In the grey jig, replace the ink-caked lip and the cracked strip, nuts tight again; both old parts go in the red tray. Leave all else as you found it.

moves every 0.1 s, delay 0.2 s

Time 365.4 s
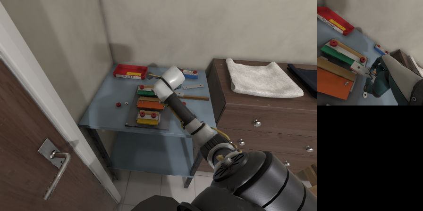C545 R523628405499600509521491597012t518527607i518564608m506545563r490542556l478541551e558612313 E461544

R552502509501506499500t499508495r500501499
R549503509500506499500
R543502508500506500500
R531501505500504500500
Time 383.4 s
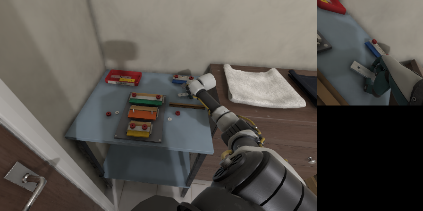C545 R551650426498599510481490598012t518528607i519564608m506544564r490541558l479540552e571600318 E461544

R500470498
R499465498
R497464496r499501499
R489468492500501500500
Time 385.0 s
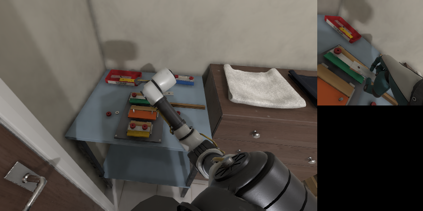C545 R503626396500599511502489599012t518528607i519564609m506545563r490542556l478542551e544618309 E461544

R465506477500504499500
R477505485500503500500
R488505491500502500500
R496502496
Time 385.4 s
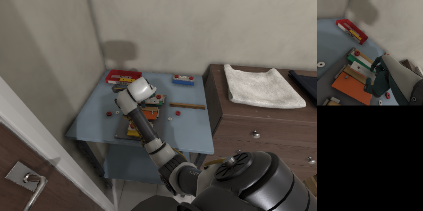C545 R486628386501599511509489599012t518528607i519564609m506545563r490542556l478542551e519624298 E461544

hold
hold
hold
hold
R500501497
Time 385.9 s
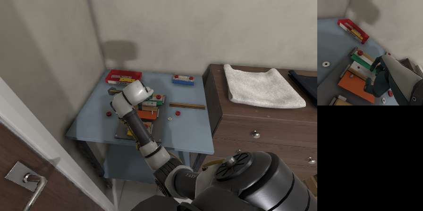C545 R484630385501599510510489599012t518528607i519564609m506545563r490542556l478542551e515624295 E461544

R500504495500501500500
R501509493501502500500
R501511493
R501510493501501500500
R500506495
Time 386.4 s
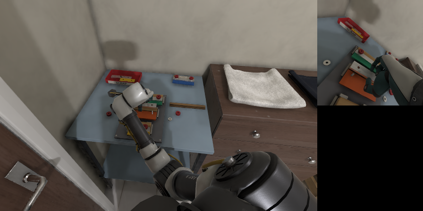C545 R485632384501599511512489599012t518528607i519564609m506545563r490542556l478542551e516625293 E461544

R500502497
hold
hold
hold
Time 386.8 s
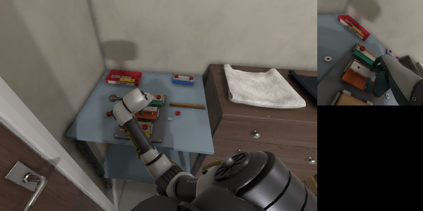C545 R485636382502599512513488599012t518528607i519564609m506545563r490542556l478542551e517626290 E461544

hold
R500499498
R500499498501500501500
R500501498
R500502499501500501500
R499504499
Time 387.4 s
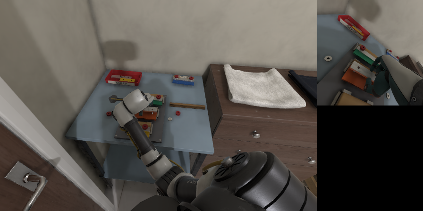C545 R485637382501599512513488598012t518528607i519564609m506545563r490542556l478542551e517627289 E461544

R499504499t502508496r500501500
R500505499
R500505499
R500505498
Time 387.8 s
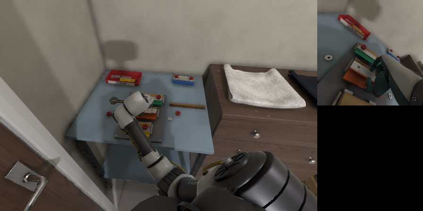C545 R485639382500599513513487598012t518528607i519564608m506545563r490543556l478542551e518627288 E461544

R500504498
R500503499
R500502499
hold
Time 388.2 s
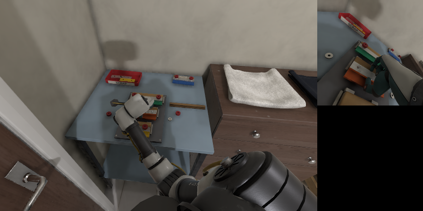C545 R485642382500599513513487598012t519528607i519564609m506545563r490543556l478542551e519628287 E461544

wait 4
Rt500504498i500495498
Rt499500500i500499500
Rt500498500i500502500
Rt500495501i500504500
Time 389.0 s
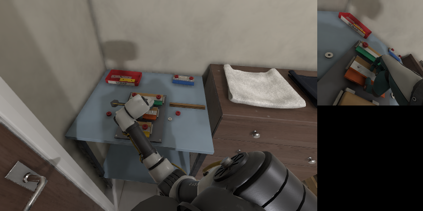C545 R485642382500599513513487598012t519528607i519564609m506545563r490543556l478542551e519628287 E461544

Rt499490501i499512500m500499503r500499502l500499501
Rt498493500i498512499m500499507r500500504l501497503
Ri498507499m500498507r500499504l501498505
Rt498499498i499501499m500500506r500499503l500499503
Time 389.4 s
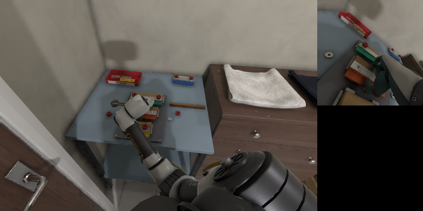C545 R485642382500599513513487598020t518522608i518569609m506545563r490543557l478541551e519628287 E461544

Ri500498500m500500505r500497504l500500502
Ri500498500r500498504l500501503
hold
Rt501500500r500500502l500500503
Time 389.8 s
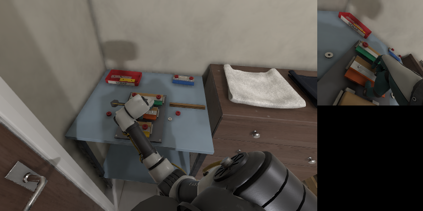C545 R485643382500599513513488598026t516519606i517576608m506543572r490541562l478539555e519628287 E461544

Rr500500502
hold
Rl501500501
R499496499
R499493499
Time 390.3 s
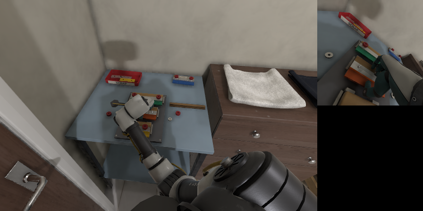C545 R485643382500599513513487598025t517519606i516574608m506543574r490540566l478539559e519628287 E461544

R500487499
R500481498
R500479498
R500484499
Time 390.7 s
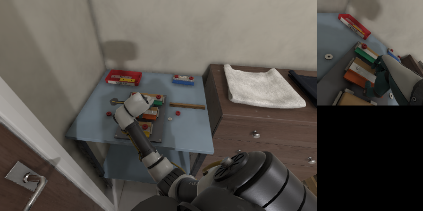C545 R485639382500599513513487598025t517519606i516574608m506543574r490540566l479539560e518627288 E461544

R500490499
hold
R500497499
hold
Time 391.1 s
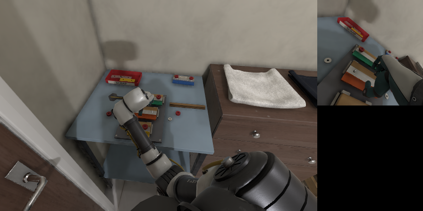C545 R485634382500599513513487598025t517519606i516574608m506543574r490540566l479539560e517626290 E461544

hold
hold
R494497499
R487495500499500500500t500504500i500496500
R475494502497500500500
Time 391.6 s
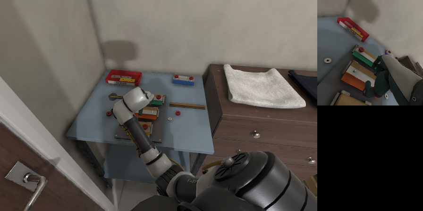C545 R485634382500599513513487598025t517519606i516574608m506543574r490540566l479539560e517626290 E461544

R464493505496499500500
R453495506495499500500t500498501
R449498507495499500500t500501500i501497499m500500499r500500499l500500499
R453504506495499500500t500498500i500499500m500500501
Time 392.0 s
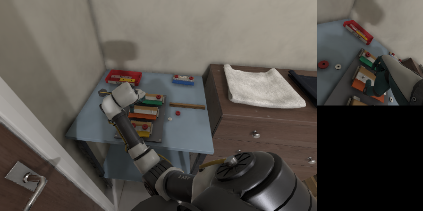C545 R472632384500600508512492599020t517522606i517571608m506543574r490540566l479539560e507622293 E461544

R461509505496499501500t500503499i500496499m500500499r500501498l500500499
R474515502t500501500i499502500m500500501r500500501l500500501
R485518500499499500500r500500501l500500501
R493515499
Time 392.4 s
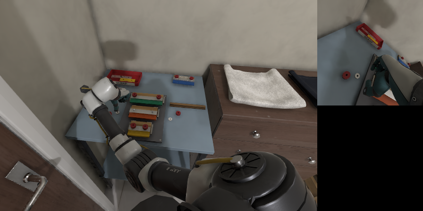C545 R454635386500600501511499599018t517523606i517568607m506543573r490540565l479539559e494613297 E461544

R498509500
R500504499
hold
hold
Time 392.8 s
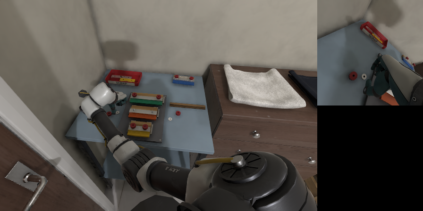C545 R451641387500600500510500599019t517523606i517571607m506543574r490540566l478539560e492612297 E461544

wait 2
R500502499
R499506499
R499511499
R498514499
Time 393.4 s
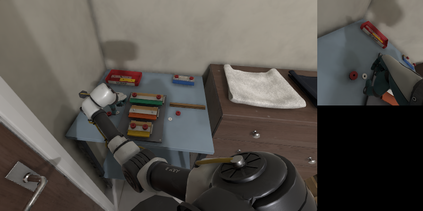C545 R451643386500600500510500599019t517523606i517571607m506543574r490540566l478539560e492612297 E461544

R499514499
R499510499
R500506499
R500502499
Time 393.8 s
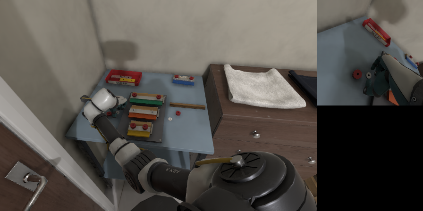C545 R451649387500600500510500599019t517523606i517571607m506543574r490540566l478539560e493613296 E461544

hold
hold
Rt501505500i501496500
hold
Ri501496500
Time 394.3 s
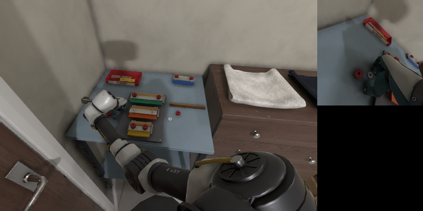C545 R451650387500600500510500599019t517523606i517571607m506543574r490540566l478539560e493613296 E461544

Ri500496500
Rt500501500i500496501
Rt500502500i500496501
Rt500503500i500495500
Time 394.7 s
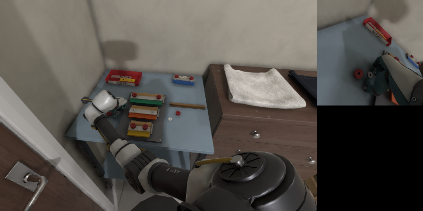C545 R451650387500600500510500599012t518528606i518566607m506543574r490540566l478539560e493613296 E461544

Rt500503500i501495500
Rt500503500i501495500
Rt500499499i500499499
Rt500502499i500497498m500500499r500500499l501500499
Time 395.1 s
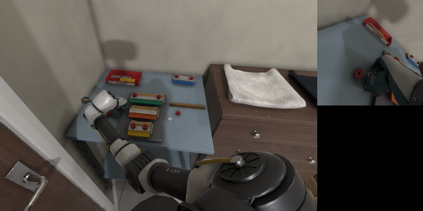C545 R451650387500600500510500599007t517530606i518561608m506543574r490540566l478539560e493613296 E461544

Rt500503498i500497497m500500497r500500497l501500497
Rt501505498i501496498
Ri501494497m500500497r500500497l500500497
Rt500504498i501493497m500500497r500500497
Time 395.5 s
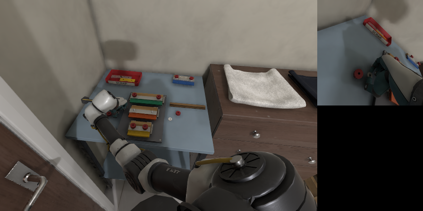C545 R451650387500600500510500599006t517531606i518560608m507543573r490540565l479539559e493613296 E461544

Rm500500497r500500497l501500498
Rm500500497r500500497l501501498
hold
R500498499m500500497r500501497l500500498
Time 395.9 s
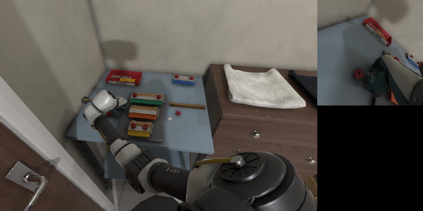C545 R451650387500600500510500599006t518532606i518561608m507543569r490540561l479539555e493613296 E461544

R500496499
R500491499m500500497l500500498
R500486499
R499479498m500501498r499501499l500501499
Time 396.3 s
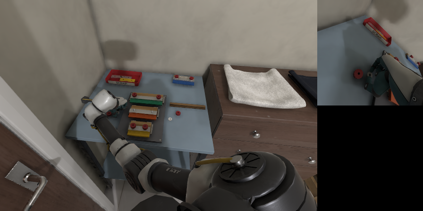C545 R451650387500600500510500599006t518531607i518561608m507543565r490541558l479540553e493613296 E461544

R500473498
R505471498
R513474497m500501499r500501499l500501499
R525481495
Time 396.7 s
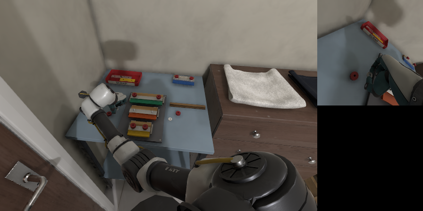C545 R451641387500600500510500599006t518531607i518561608m507544563r490541557l478541552e492612297 E461544

R535488493
R539494492
R538498492500501500500
R529500494
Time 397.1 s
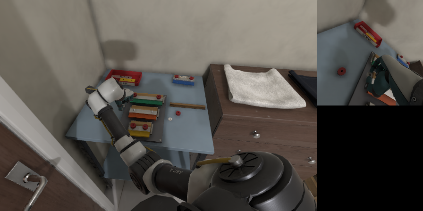C545 R463634385500600500510500599006t518531607i518561608m507545562r490542556l478542551e497615297 E461544

R518501496
R508500498
hold
hold
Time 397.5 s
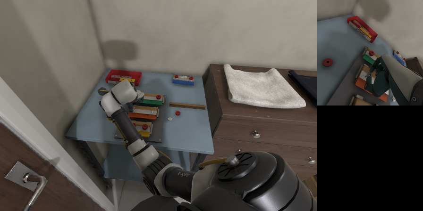C545 R474635383500600500511500599006t518531607i518561608m507545562r490542556l478542551e506621295 E461544

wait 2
R500499498
R499501498
R499504499
R499507499
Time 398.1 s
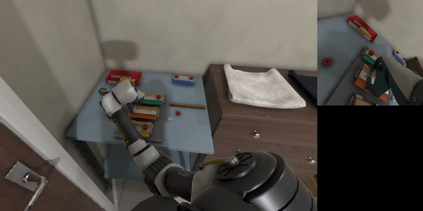C545 R474635383500600500511500599006t518531607i518561608m507545562r490542556l478542551e507621295 E461544

R500509499
R500509498500499500500t500503498i501495498r500501500
R500506498t500501499i500498499
R500504499t500499500i500501500r500499500
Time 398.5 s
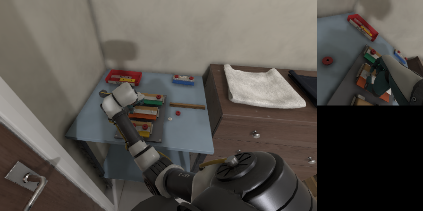C545 R474638383500600500511500599006t518531607i518561608m507545562r490542556l478542551e507621294 E461544

Rt500496501i500503500r500499500
Rt500494501i500506500
Rt499492500i499509500m500499505r500499504l500499504
Rt499495499m500498507l500499503
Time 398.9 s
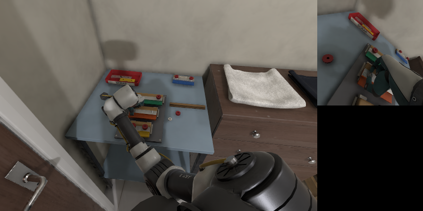C545 R474641383500600500510500599008t518530607i518562608m507545562r490542556l478542551e508622294 E461544

Rm500499508r500499507l501498505
Rm500500506l500500503
Rm500500504r500500504l500501503
R500495498i500500499m500500503r500500502l500500502
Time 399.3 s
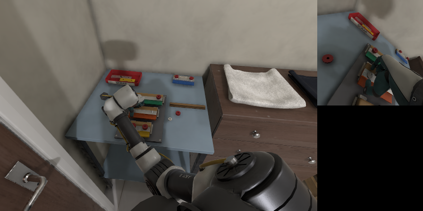C545 R474641383500600500510500599019t517523606i517570608m507543569r490540561l478540554e508622294 E461544

R500491498r500500502
R503485498
R509480498l501500501
R521480496
